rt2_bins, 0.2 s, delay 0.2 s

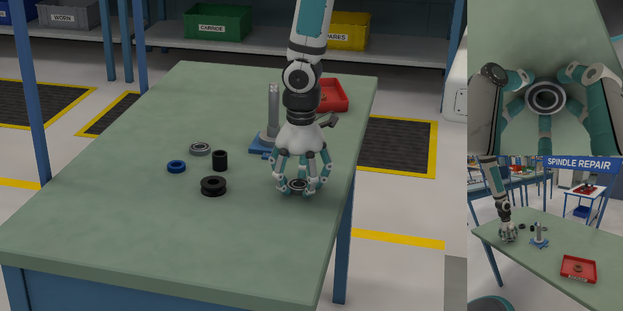R 450 41 17, 0 0 -100, -14 99 0, 56, tips 0 -35 147, 35 -12 147, 22 30 147, -21 29 147, -35 -11 147. Base. Camera 91 1225 724, 35 -81 -46, -92 -39 -2

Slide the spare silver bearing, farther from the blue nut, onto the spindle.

0 128 128 128 128 128 128 203 128 130 126 123 130 126 125 124 125 130 125 126 132 129 126 128 128 128
